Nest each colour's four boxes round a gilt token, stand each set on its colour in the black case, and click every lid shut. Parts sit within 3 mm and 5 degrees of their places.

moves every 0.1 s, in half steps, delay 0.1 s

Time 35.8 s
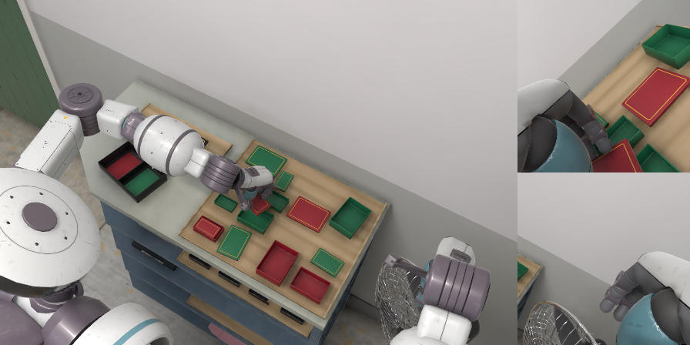C555 R592740357500600500560500580076t522510653i530607655m506606655e541747247 L502830458500600503429502430036t521470653i530416654m506412654e381774496

L403502459499478504500
L406502459499480504500e468506504
L410502460500480503500e473504504
L416500463500480503500e476504503
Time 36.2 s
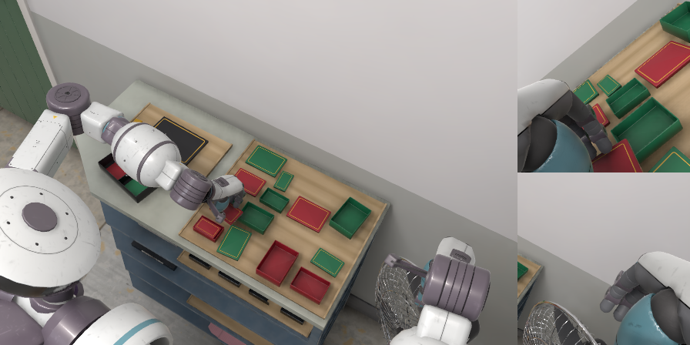C555 R592740357500600500560500580076t522510653i530607655m506606655e541747247 L481830449500600503440502420036t521470653i530416654m506412654e373776497

L435502471500484503500
L457502479500490503500
L478504489
hold
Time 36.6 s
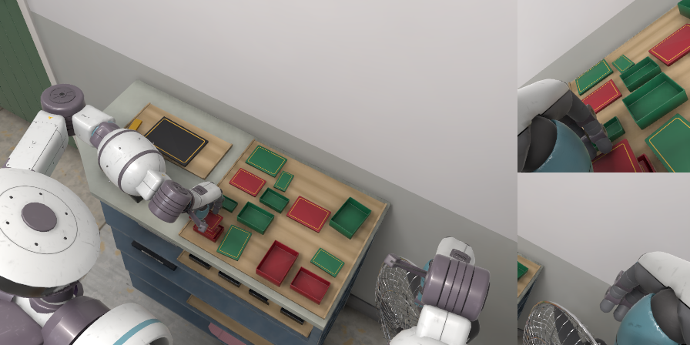C555 R592740357500600500560500580076t522510653i530607655m506606655e541747247 L470830445499600503447502415036t521470653i530416654m506412654e370777497

L500500500
hold
L500500500499500502500
hold
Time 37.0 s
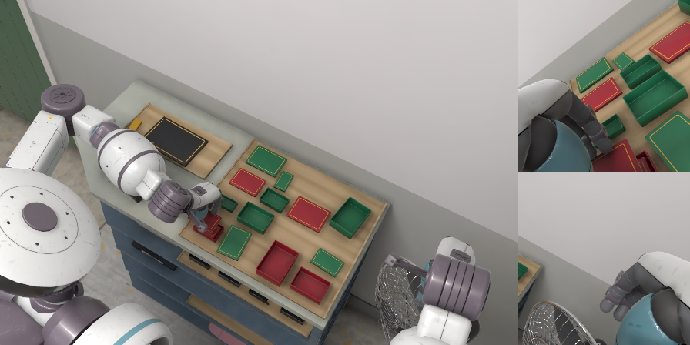C555 R592740357500600500560500580076t522510653i530607655m506606655e541746247 L470830445498600502447501415036t521470653i530416654m506412654e370777497

L504510498
L512526492500498500500
L513538490
L509538492e514516496
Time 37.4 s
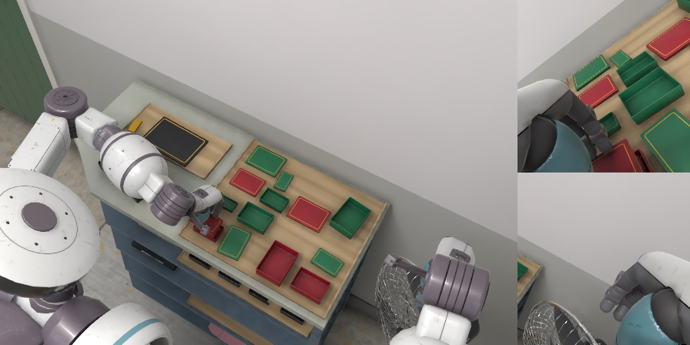C555 R592740357500600499560500580076t522510653i530607655m506606655e541746247 L472835443498600502448500415036t521470653i530416654m506412654e373781496

L505532497
L501526498
L497524500
L499524502
